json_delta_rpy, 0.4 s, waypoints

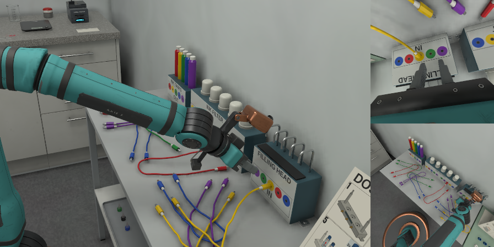R 706 -114 112, 75 3 -66, -4 100 0, 29. Camera 240 -906 710, 29 84 -46, 95 -32 2

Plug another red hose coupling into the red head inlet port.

{"arm": {"position": {"x": -55.1, "y": 147.6, "z": -27.5}, "rotation": {"roll": 0.0, "pitch": 1.5, "yaw": -6.0}}}
